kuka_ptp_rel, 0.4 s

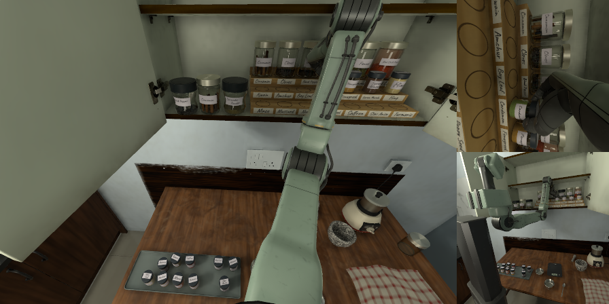R joints 2 80 84 5 -103 -60, 825 -35 854, 57 -49 -66, 69 72 7, 25, tips 18 26 149, 20 86 150, 8 54 76, -13 52 68. Torso joints 771. Base. Head 24 38. Camera 109 35 1004, 72 32 -62, 40 -92 0

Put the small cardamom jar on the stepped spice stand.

GRIP(25.4)
SET_thumb({thumb_x -2.4, thumb_y -19.6, thumb_z 4.1})
SET_index({index_x -1.9, index_y 19.0, index_z 4.2})
